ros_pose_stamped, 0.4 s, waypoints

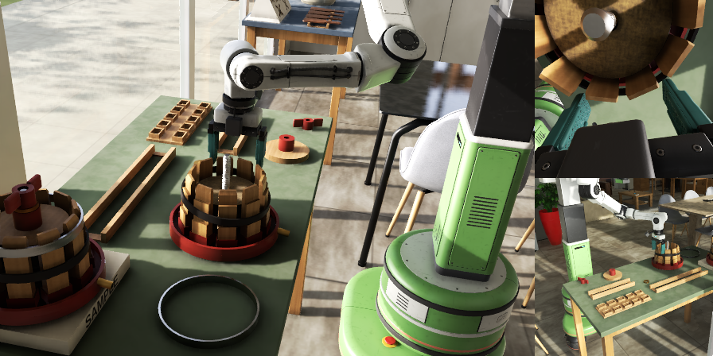R 527 398 133, 0 0 -100, 100 -2 0, 94. Base. Camera 290 1507 692, 13 -88 -47, -98 -18 7
pose: {position: {x: 0.5268, y: 0.3982, z: 0.1333}, orientation: {x: 0.715, y: 0.699, z: -0.001, w: 0.001}}
gripper: {position: 0.0936}
base: {forward: 0.0000, left: 0.0000, turn_left: 0.000}

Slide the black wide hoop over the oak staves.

pose: {position: {x: 0.5269, y: 0.3985, z: 0.1284}, orientation: {x: 0.715, y: 0.699, z: -0.001, w: 0.001}}
base: {forward: 0.0001, left: -0.0001, turn_left: 0.000}
